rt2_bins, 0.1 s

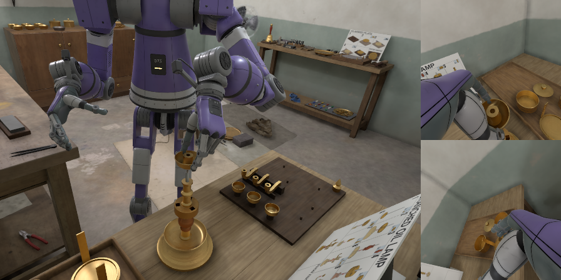R 396 -120 1044, 44 85 -30, 77 -52 -36, 96, tips 15 -12 123, 21 106 124, 4 106 125, -13 107 122. L 496 150 1036, 17 -36 -92, -90 -43 0, 33, tips 15 -14 124, 15 -80 125, 7 -44 64, -10 -42 56. Base. Camera 1003 184 1365, -87 1 -49, -2 100 7

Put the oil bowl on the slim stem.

0 128 128 128 128 128 128 0 128 128 128 128 128 128 128 128 128 128 128 128 128 128 127 128 128 128 207 128 128 128 128 128 128 128 127 128 128 127 127 128 128 128
